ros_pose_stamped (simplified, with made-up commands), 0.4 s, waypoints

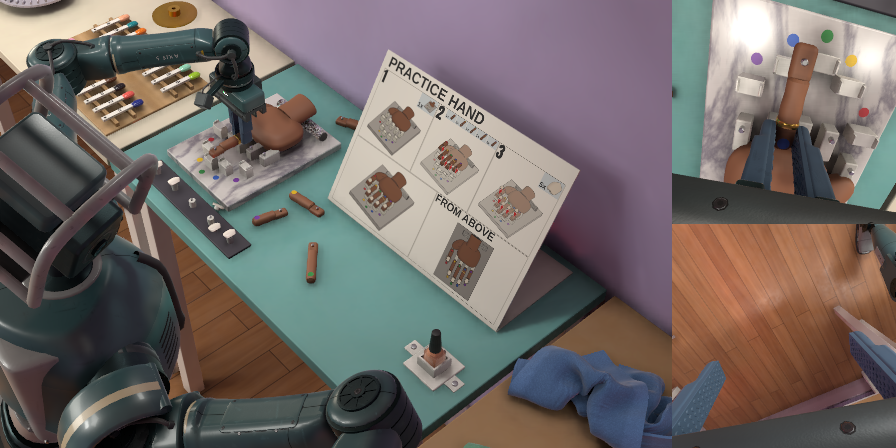R 57 -589 950, 0 0 -100, 0 100 0, 110. L 415 450 861, -1 1 -100, -26 96 1, 16. Base. Camera 32 -912 2045, 27 65 -72, 91 -41 -3
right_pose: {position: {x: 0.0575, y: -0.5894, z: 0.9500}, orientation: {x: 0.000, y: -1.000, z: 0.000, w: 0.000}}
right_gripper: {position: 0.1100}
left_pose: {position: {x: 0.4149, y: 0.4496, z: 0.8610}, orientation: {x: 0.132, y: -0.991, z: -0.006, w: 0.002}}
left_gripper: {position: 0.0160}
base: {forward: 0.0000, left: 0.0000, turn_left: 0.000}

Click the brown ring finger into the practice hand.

left_pose: {position: {x: 0.4243, y: 0.4437, z: 0.8456}, orientation: {x: 0.133, y: -0.991, z: -0.003, w: 0.006}}
left_gripper: {position: 0.0082}
base: {forward: -0.0002, left: 0.0002, turn_left: 0.000}
